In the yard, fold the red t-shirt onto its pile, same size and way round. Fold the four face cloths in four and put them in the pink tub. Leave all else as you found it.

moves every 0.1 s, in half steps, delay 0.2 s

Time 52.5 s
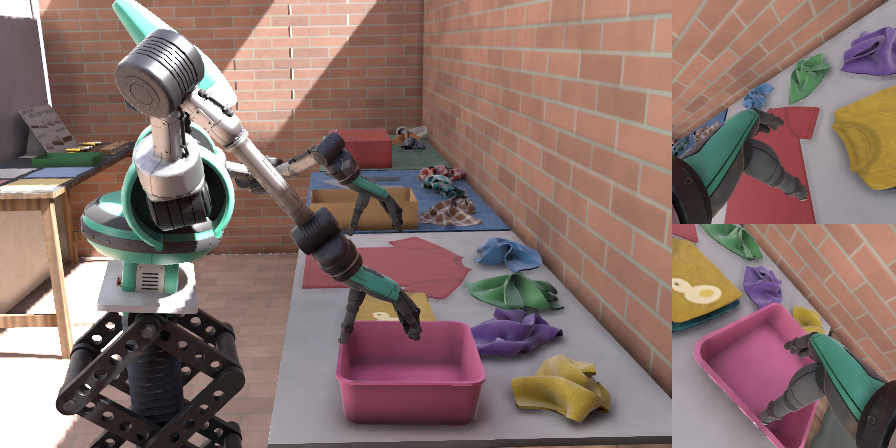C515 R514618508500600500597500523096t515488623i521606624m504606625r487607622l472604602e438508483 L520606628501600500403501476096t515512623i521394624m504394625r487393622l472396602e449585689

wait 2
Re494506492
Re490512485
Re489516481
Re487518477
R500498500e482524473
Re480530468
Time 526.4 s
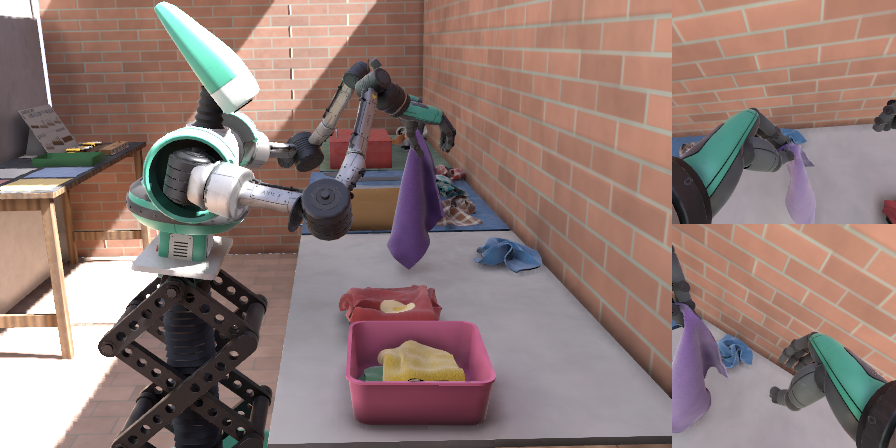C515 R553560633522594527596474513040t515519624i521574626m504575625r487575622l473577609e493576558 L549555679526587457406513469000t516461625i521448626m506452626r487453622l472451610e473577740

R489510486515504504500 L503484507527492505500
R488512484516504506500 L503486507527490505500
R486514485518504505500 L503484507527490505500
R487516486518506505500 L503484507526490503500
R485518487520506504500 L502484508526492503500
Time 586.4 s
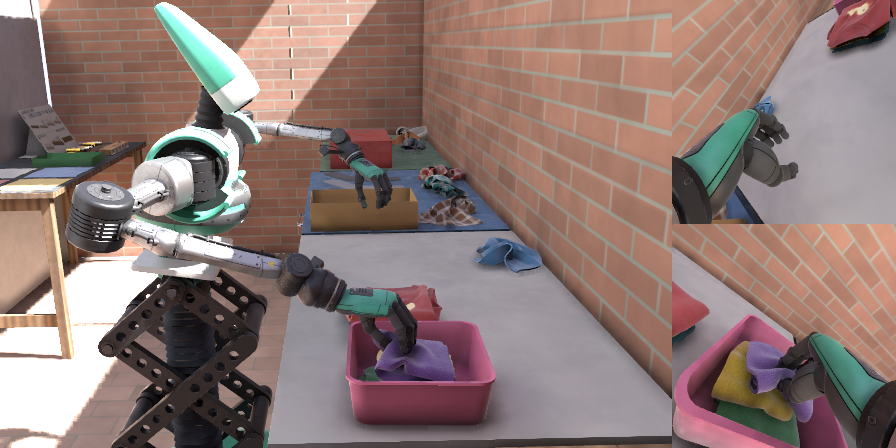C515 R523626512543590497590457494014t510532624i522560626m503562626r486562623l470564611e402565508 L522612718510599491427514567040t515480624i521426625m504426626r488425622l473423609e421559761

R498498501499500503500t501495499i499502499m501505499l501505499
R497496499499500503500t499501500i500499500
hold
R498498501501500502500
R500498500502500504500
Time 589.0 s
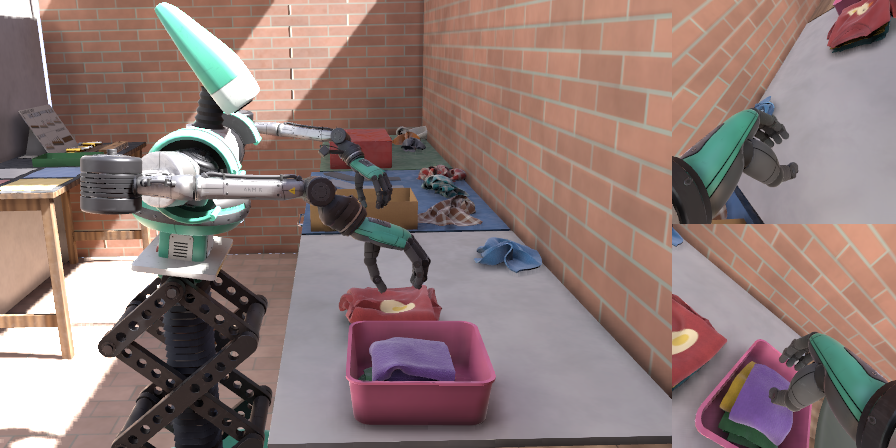C515 R525600523518598501598482507043t516518624i521575625m504576625r487576621l472578609e409552507 L522612718510599491427514567040t515480624i521426625m504426626r488425622l473423609e421559761

R526478545500494500500
R525482548501494502500
R528486549500494500500
R527488547500496500500
R524492544500496500500
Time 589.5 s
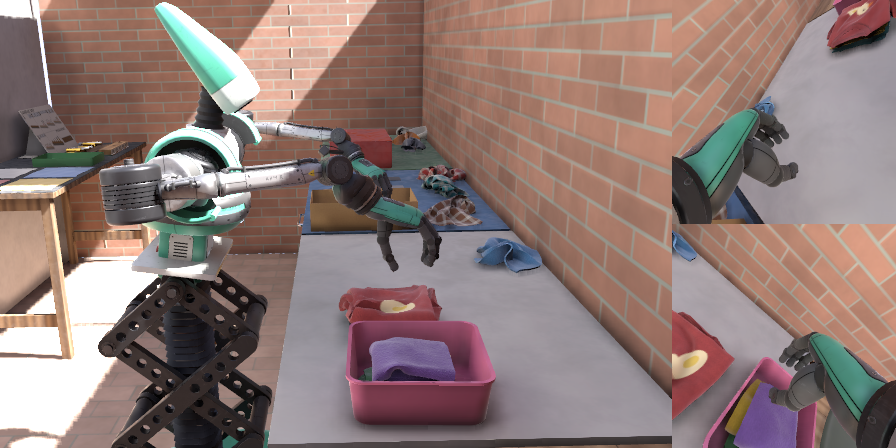C515 R531594534517599502598483512043t516518624i521575625m504576625r487576621l472578609e418556505 L522612718510599491427514567040t515480624i521426625m504426626r488425622l473423609e421559761

R519494535
R515496526
R507498514
R501500506500498500500
hold
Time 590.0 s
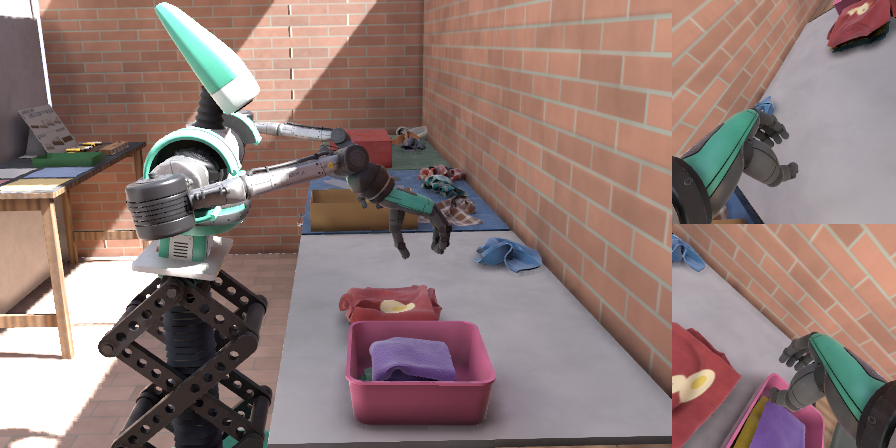C515 R537592544517599502597483515043t516518624i521575625m504576625r487576621l472578609e428560505 L522612718510599491427514567040t515480624i521426625m504426626r488425622l473423609e421559761

hold
R502496513504500500500t499502500i500499500m500498500r500499500l500499500 L518498496500498500500t500503500i500498500m500498499r500498500l500498500
R503492525507500501500t500505499i500498499m500499500 L539496492499494498500t500508500i500493500m500493499r500493500l500494500
R505490538510498502500t500501500i500499500 L556496488499490498500m500493500l500494500
R506488544512498503500 L567496487499488498500i500495500l500495500
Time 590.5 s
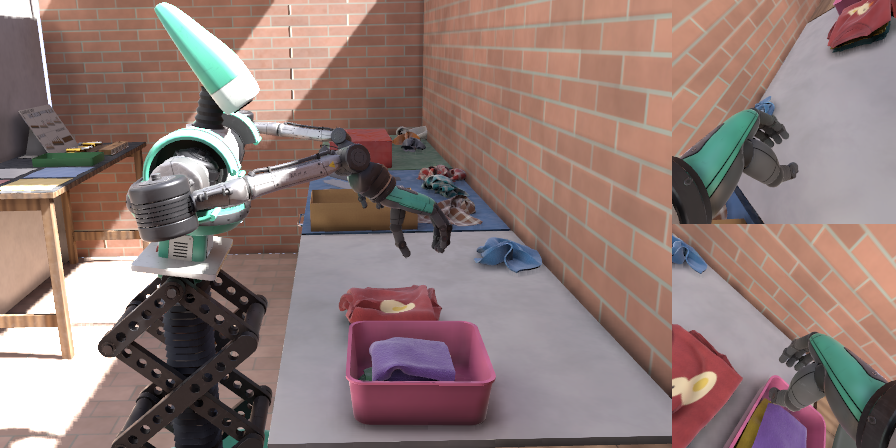C515 R537592546517599504597483515042t515518624i521575625m504576625r487576621l472578609e429561505 L523612717511599491426514566041t515481624i521425625m504425625r488425622l473423609e422560762

R506486548515498504500 L573498485498488496500
R505484551515498504500 L577496485498488496500
R505486551515498504500 L579496484498488496500
R506488548515500504500 L578498482498488496500
R504488545517500503500 L576500483500486496500
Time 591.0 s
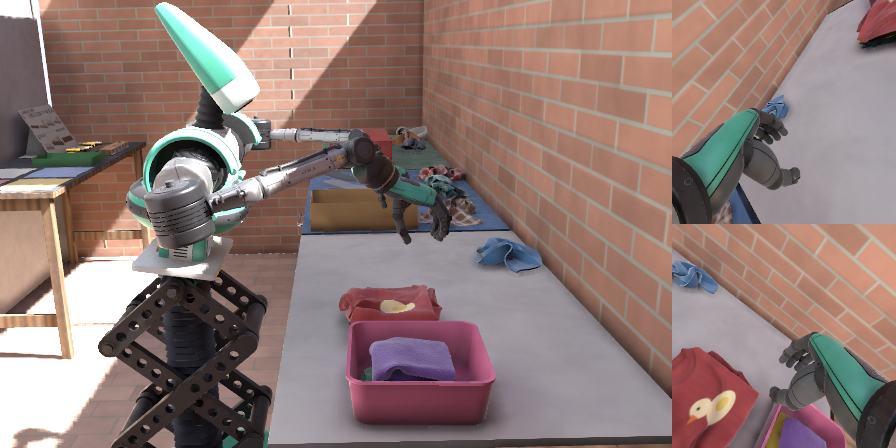C515 R538589558514598515598484515040t515519624i521574625m504575625r487575621l472577609e436564505 L541611714513599490420516558055t515488624i521418625m504418625r488418622l472416609e437567760

R503488543517500503500 L576500483500486496500e559516476
R503490543517498503500 L576500483499488494500e560512473
R504490540514498502500 L576502483499488494500
R504492540515500504500 L574512484498488496500
R503492538517500503500e516500506 L574518484500488496500
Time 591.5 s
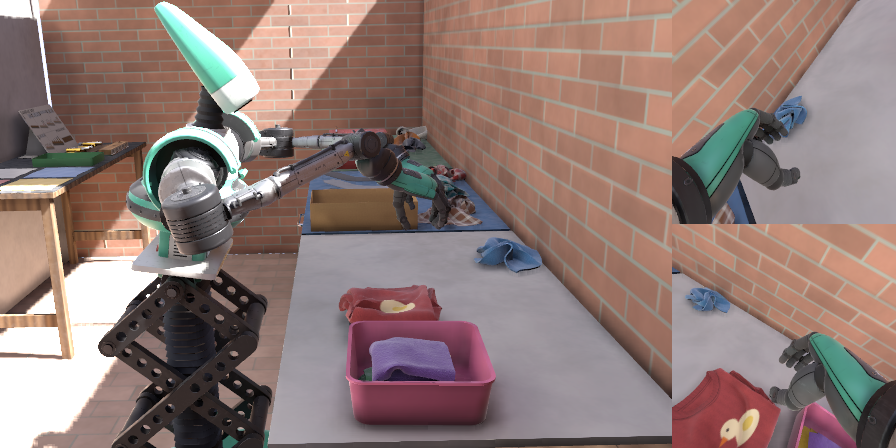C515 R539586570511595529598485513040t515519624i521574625m504575625r487575621l472577609e442566507 L561611710516598490415519549055t515488624i521418625m504418625r488418622l472416609e454573754

R502494537517500503500 L574524482500488496500
R501492535516500501500 L574528482499488494500
R501492535517500503500 L572534483499488494500
R503492534517502503500 L570536484499488494500
R501496530514502502500 L564534485500488496500
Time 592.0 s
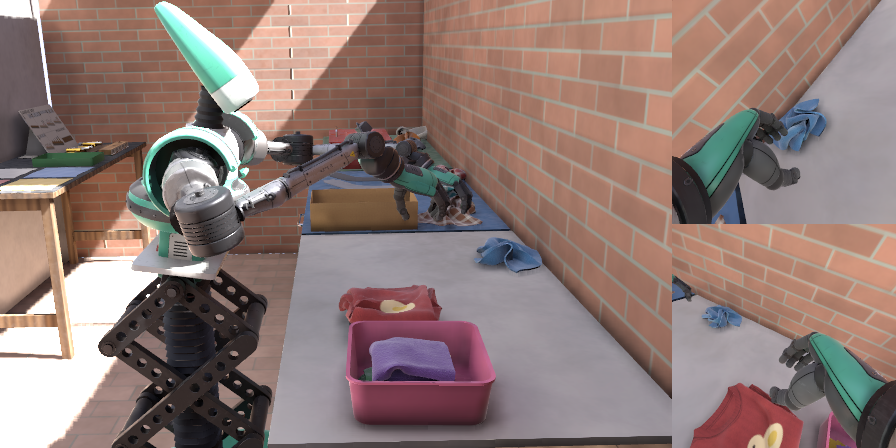C515 R540584581509590542598485511040t515519624i521574625m504575625r487575621l472577609e446568508 L581616705520598490411522540055t515488624i521418625m504418625r488418622l472416609e469577743

R501496524512500501500 L556532486500490496500
R500496518510500502500 L544526490500492496500
R500498513507500501500 L531518491
R499500507504500500500 L516510497501498497500
L506502499501498497500
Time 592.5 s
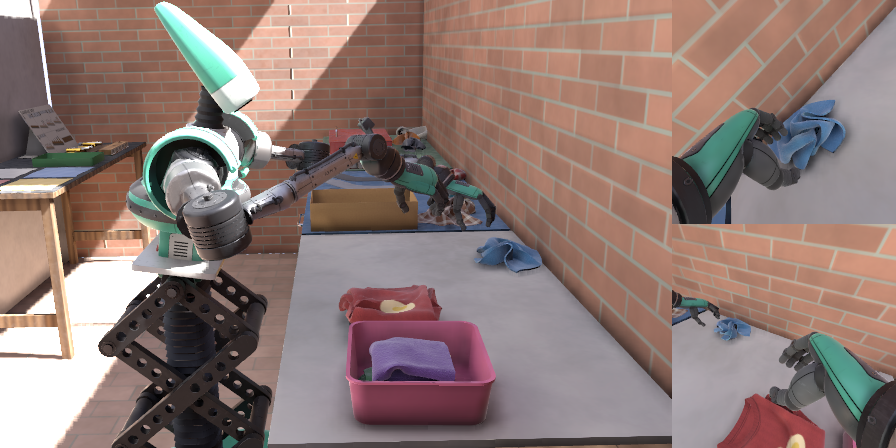C515 R541582588507585552599486509040t515519624i521574625m504575625r487575621l472577609e449570509 L596625701523597491408525531055t515488624i521418625m504418625r488418622l472416609e481581730

R498498501
hold
hold
hold
L503506501
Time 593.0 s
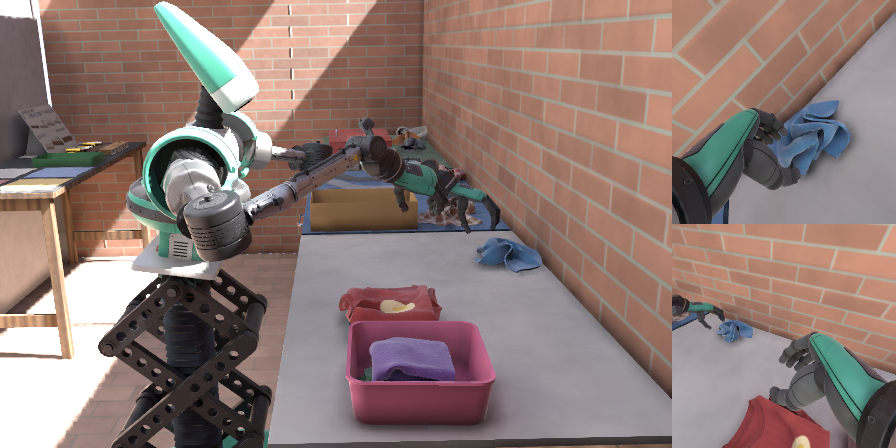C515 R541582589507584554599486509040t515519624i521574625m504575625r487575621l472577609e449570509 L598626701525597492408526530055t515488624i521418625m504418625r488418622l472416609e482582728

L507512501
L513518498499500498500
L514522497
L513528498499498498500
L512530501
L512528501
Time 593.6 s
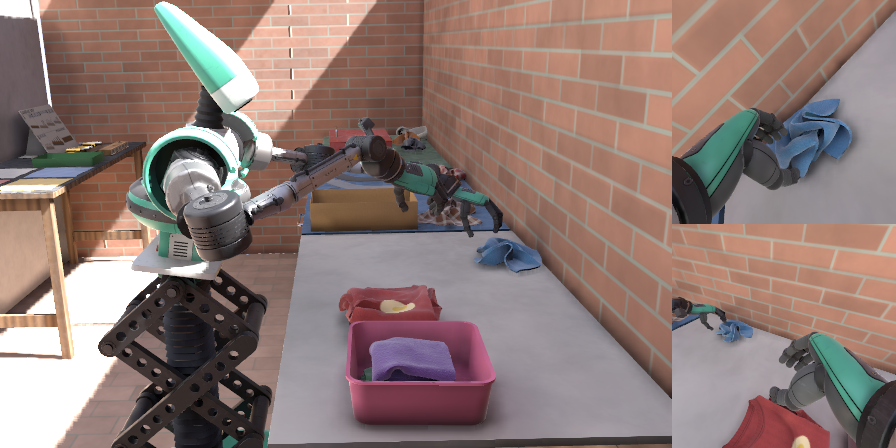C515 R541582589507584554599486509040t515519624i521574625m504575625r487575621l472577609e449570509 L601629700526596491408527530055t515488624i521418625m504418625r488418622l472416609e484583724

L511526499501500497500
L508526498
L506524499499498498500
L504518500
L503514501
